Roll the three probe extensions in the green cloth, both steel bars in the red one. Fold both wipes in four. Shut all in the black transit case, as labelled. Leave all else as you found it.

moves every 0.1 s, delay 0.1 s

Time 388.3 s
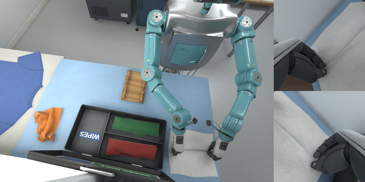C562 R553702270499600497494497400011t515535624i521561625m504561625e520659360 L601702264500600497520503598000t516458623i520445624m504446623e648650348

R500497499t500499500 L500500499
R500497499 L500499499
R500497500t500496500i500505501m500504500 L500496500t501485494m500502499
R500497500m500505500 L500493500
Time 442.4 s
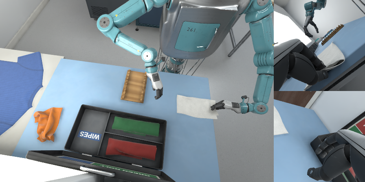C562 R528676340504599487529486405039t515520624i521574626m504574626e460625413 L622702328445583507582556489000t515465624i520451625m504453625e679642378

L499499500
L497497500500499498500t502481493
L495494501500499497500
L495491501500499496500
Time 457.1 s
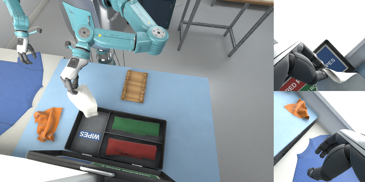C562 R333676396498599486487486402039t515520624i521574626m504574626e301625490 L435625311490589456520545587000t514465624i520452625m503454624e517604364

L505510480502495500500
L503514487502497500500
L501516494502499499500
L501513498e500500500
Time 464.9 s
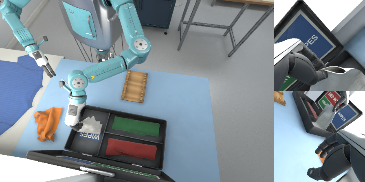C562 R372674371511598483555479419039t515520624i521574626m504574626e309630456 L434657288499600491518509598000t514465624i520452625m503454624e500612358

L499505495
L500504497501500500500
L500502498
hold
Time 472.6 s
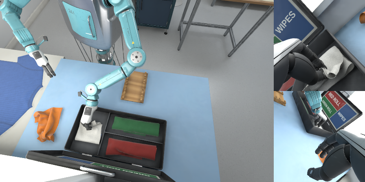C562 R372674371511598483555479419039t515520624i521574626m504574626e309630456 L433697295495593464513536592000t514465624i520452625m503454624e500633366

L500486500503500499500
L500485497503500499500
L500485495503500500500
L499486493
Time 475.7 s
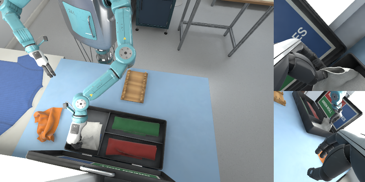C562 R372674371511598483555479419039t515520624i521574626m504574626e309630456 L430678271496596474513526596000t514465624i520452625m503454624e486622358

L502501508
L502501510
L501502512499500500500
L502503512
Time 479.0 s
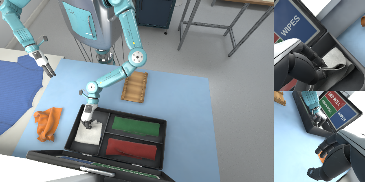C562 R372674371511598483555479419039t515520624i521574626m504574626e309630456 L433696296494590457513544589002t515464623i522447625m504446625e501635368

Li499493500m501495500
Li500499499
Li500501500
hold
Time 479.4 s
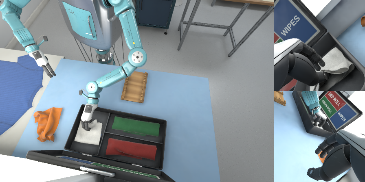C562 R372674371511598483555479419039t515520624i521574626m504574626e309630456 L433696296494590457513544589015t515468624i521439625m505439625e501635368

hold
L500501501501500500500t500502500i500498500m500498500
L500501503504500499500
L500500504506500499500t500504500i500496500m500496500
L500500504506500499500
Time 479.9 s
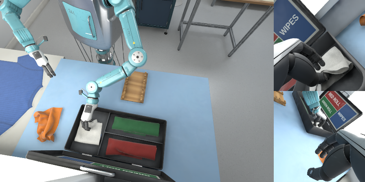C562 R372674371511598483555479419039t515520624i521574626m504574626e309630456 L433696297494592461513539591019t515470624i521436625m505436625e501635368

L501500503506500499500t500504500i500496500m500496500
L501500503506500499500
L500500504506500500500t500504500i500496500m500496500
L500501504506500500500i500497500
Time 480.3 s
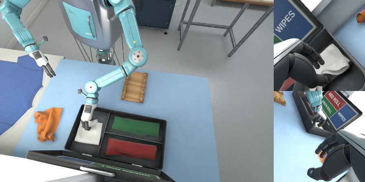C562 R372674371511598483555479419039t515520624i521574626m504574626e309630456 L433696299495595470513531594027t515474624i521432625m504432625e501633367

L500500503507500499500t500505500i500495500m500495500
L500500503507500499500t500505500i500496500m500496500
L500499503506500499500t500505500i500496500m500495500
L501500503506500499500t500505500i500495500m500495500e500492496
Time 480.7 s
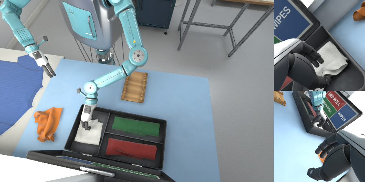C562 R372674371511598483555479419039t515520624i521574626m504574626e309630456 L433697301497598479514521597038t515480624i521427625m504427625e501631366

L501499503506500499500t500504500m500496500
L501499503506500499500t500505500i500494500m500495500
L501498503505500499500t500504500i500496500
L501496501
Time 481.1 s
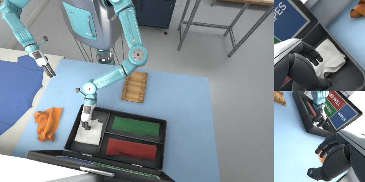C562 R372674371511598483555479419039t515520624i521574626m504574626e309630456 L434696303498599487514513598050t515485624i521420625m504421625e501629364

L500492501501500500500
L500489501
L499485501
L498483501499501500500
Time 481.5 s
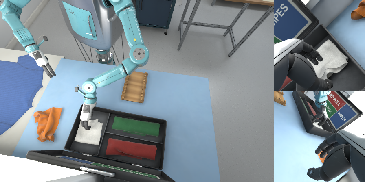C562 R372674371511598483555479419039t515520624i521574626m504574626e309630456 L434692303498599488514512598051t515486624i521420625m504420625e502627364

L498482502498503500500t500499500i500501500m500501500
L498482504498505501500
L496482504497506501500t500497500
L496482504497507501500t501493500i500503500m500501500
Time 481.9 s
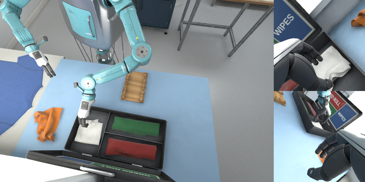C562 R372674371511598483555479419039t515520624i521574626m504574626e309630456 L433684304496599485520516597050t515485624i521421625m504421625e505624364

L496483504497507501500t500498500i500501500
L497485504497506500500t500495500i500504500m500503500
L497488503498504500500t500502500i500501500m500501500
L497491502499503501500
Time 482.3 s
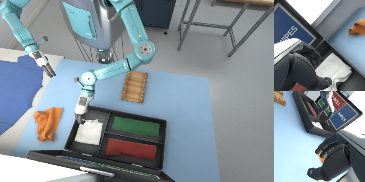C562 R372674371511598483555479419039t515520624i521574626m504574626e309630456 L431677306494598481528520594043t515481624i521424625m504423625e508621364

L498495501499502501500i500499500
L500498500
hold
hold
hold
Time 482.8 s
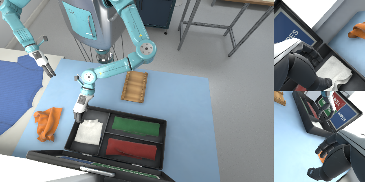C562 R372674371511598483555479419039t515520624i521574626m504574626e309630456 L431676306493598480530521593046t515483624i521423625m504422625e509621364

L500502499
L500504497500499500500
L501506495
L501507494500499500500
L501509493500498500500
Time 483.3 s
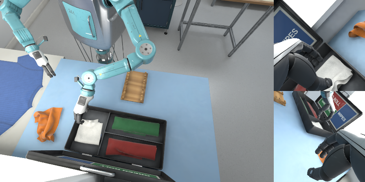C562 R372674371511598483555479419039t515520624i521574626m504574626e309630456 L431678304493598480529521593046t515483624i521423625m504422625e508622364

L501510492500498500500e494501497
L501511491500498500500
L501511491
L501511491500498500500
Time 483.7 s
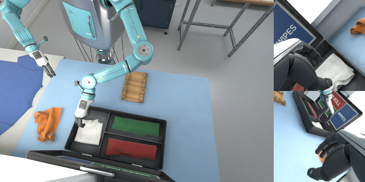C562 R372674371511598483555479419039t515520624i521574626m504574626e309630456 L431682301494598480526521594046t515483624i521423625m504422625e505623363

L501511491
L501511491500498500500
L501511491500498500500
L501511493500498500500
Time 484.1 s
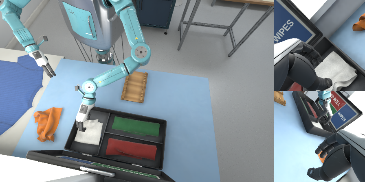C562 R372674371511598483555479419039t515520624i521574626m504574626e309630456 L432687297495598480524521595046t515483624i521423625m504422625e502625363

L501512495
L501513497
L500514499
L500513500
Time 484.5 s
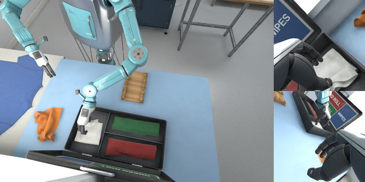C562 R372674371511598483555479419039t515520624i521574626m504574626e309630456 L432692295495598480522521595046t515483624i521423625m504422625e500628364

L501511500
L501508499
L500506500
hold
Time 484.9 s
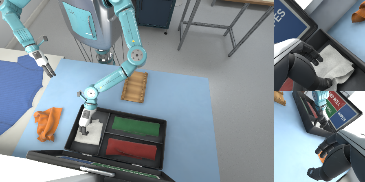C562 R372674371511598483555479419039t515520624i521574626m504574626e309630456 L432697295495598480522521595046t515483624i521423625m504422625e499630364

L501501500
L502500499
L503500499
L503500499
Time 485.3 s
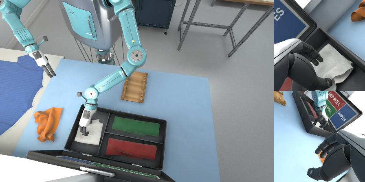C562 R372674371511598483555479419039t515520624i521574626m504574626e309630456 L433697295495598480522521595046t515483624i521423625m504422625e499630364

L503500500
L504500500
L504500499
L503500499
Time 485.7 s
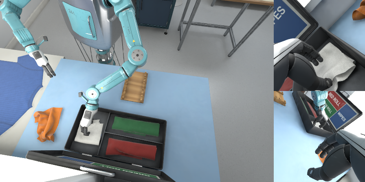C562 R372674371511598483555479419039t515520624i521574626m504574626e309630456 L434697294495598480522521595046t515483624i521423625m504422625e500630365

L502500499
L502500500
L502500500
hold
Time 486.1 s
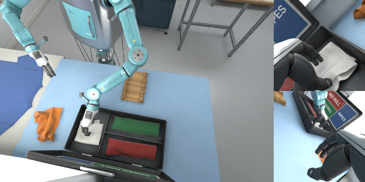C562 R372674371511598483555479419039t515520624i521574626m504574626e309630456 L435697294495598480522521595046t515483624i521423625m504422625e501630365

hold
L500497500
L500493500
L500488500
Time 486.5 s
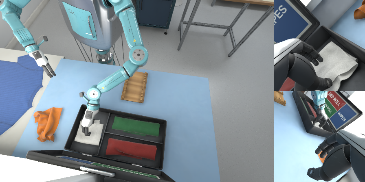C562 R372674371511598483555479419039t515520624i521574626m504574626e309630456 L435696294495598480522521595046t515483624i521423625m504422625e502629365

L499485500
L498483502e504490497
L496482506500501500500
L494483509500502500500
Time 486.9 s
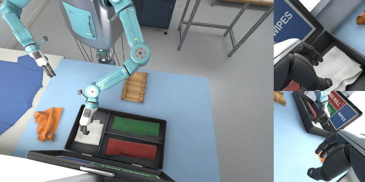C562 R372674371511598483555479419039t515520624i521574626m504574626e309630456 L434689295495598480523521595046t515483624i521423625m504422625e504625364

L491485511500503500500
L490486512500503500500
L490487512500504500500
L490487513500504500500
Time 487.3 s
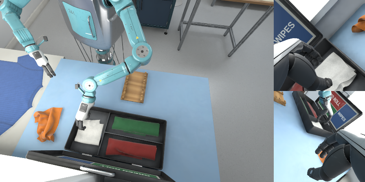C562 R372674371511598483555479419039t515520624i521574626m504574626e309630456 L430683300494598480527521594046t515483624i521423625m504422625e505623364

L490487513500503500500
L491488511500503500500
L493489509500503500500
L495492507
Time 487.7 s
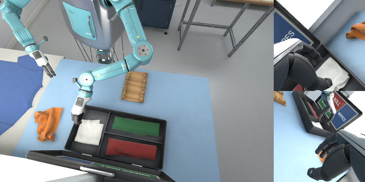C562 R372674371511598483555479419039t515520624i521574626m504574626e309630456 L427677305493598480532521592046t515483624i521423625m504422625e506622363

L496495505500501500500
L498498503
L499499501
hold
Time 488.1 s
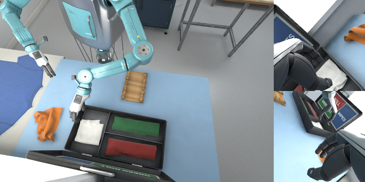C562 R372674371511598483555479419039t515520624i521574626m504574626e309630456 L426676307493598480533521592046t515483624i521423625m504422625e506622363

hold
L496500502501501500500m500501500
L493501504501502500500m499500500
L488501507500503500500i500501500m500501500
L484502509500503500500i499500500m500499500e492501497
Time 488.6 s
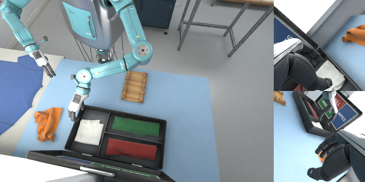C562 R372674371511598483555479419039t515520624i521574626m504574626e309630456 L423676308492598481535521591046t515483624i521423625m504423625e504622363

L481502511500503500500t500495500i500503500m500501500e489501496
L479501512500504500500t500498500i500502500m500502500
L478501514500505500500t500496500i500503500m500502500
L478502513500505500500t499500500i500501500
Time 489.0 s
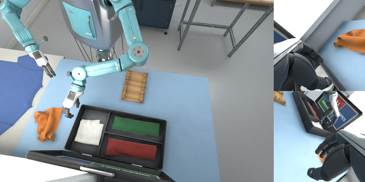C562 R372674371511598483555479419039t515520624i521574626m504574626e309630456 L414677314491598481540521589041t515481624i521425625m504424625e499624361

L478503513500505500500t500497500i500502500
L479504513500504500500t500501500i500501500m500502500
L480507514500504500500t500501500
L481510514500504500500t500501500
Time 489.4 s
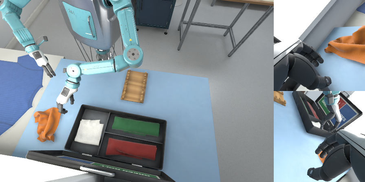C562 R372674371511598483555479419039t515520624i521574626m504574626e309630456 L405679320490598482546521586039t515480624i521427625m504426625e493627361

L482512514500504500500t500499500
L483513513500504500500t500499500e487507501
L485512512500503500500t500496500i500503500m500501500e489506501
L487511510500503500500t500499500i500501500e490506501
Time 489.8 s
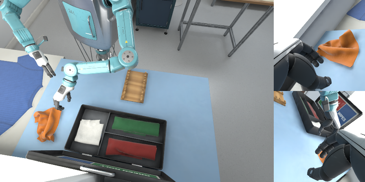C562 R372674371511598483555479419039t515520624i521574626m504574626e309630456 L398684325489598482551521584037t515479624i521428625m504427625e488630361

L490509508t500496500i500502500m500501500e493505501
L493506505500502501500t500501500i500499500
L497503503
L499501501500500500500
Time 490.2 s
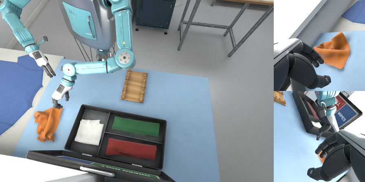C562 R372674371511598483555479419039t515520624i521574626m504574626e309630456 L394687328488598483553521582035t515478624i521428625m504428625e486632362

hold
hold
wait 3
L501500500
hold
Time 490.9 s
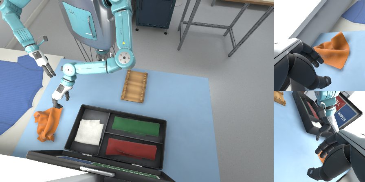C562 R372674371511598483555479419039t515520624i521574626m504574626e309630456 L394687328489598483553521582036t515479624i521428625m504428625e486632362

hold
hold
L498501499500501500500
L496502498501502499500t500499500m500499500
L494504497502503498500t500495499i500503500m500501500
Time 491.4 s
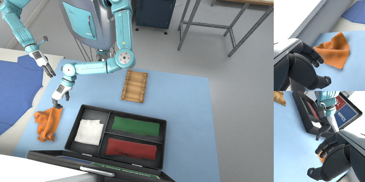C562 R372674371511598483555479419039t515520624i521574626m504574626e309630456 L394687327489598483554520582036t515479624i521428625m504427625e485632362

L492506496502505498500t500498500i500502500m500502500
L491507495503505498500t500497500m500501500
L489508494503506498500t501494499i500504499m500502500
L489508494503506498500t500499500i500501500m500500501
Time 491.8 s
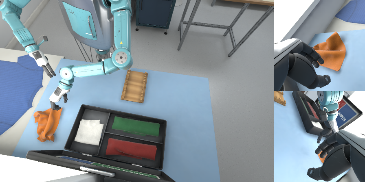C562 R372674371511598483555479419039t515520624i521574626m504574626e309630456 L390690326491599488561515578029t515474624i521431625m504429625e480631361

L489509494503506497500t500497500i500503500m500502500
L489509494503506497500t500502500i500499500m499500500
L489509495503507498500t500501500i500500501m500502500
L489508494503507498500i500499500
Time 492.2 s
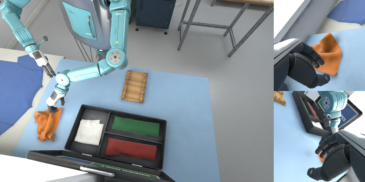C562 R372674371511598483555479419039t515520624i521574626m504574626e309630456 L385694323494600493568509573028t515474624i521432625m504430625e474629360

L489509494503506497500i500501500m500502500
L491511495503504498500m500501500
L493512496502503499500
L496512498
